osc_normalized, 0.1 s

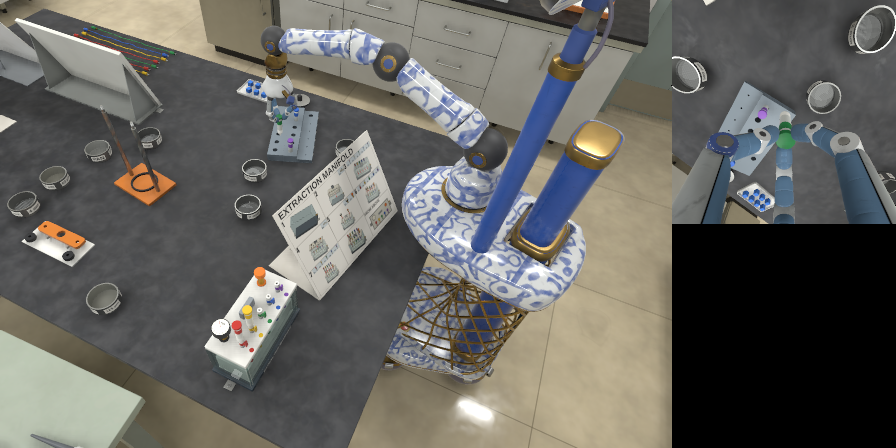R 662 171 1029, 1 0 -100, 77 64 1, 14, tips 0 -14 146, 15 8 146, -13 7 146. Base. Camera -190 965 1924, 38 -50 -78, -77 -64 4

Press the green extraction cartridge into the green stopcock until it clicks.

[0.000, 0.000, 0.000, 0.000, 0.000, 0.000, 1.00, 0.000, 0.000, 0.000, 0.000, 0.000, 0.000, 0.000, 0.000, 0.000, -0.059, 0.090, 0.061]
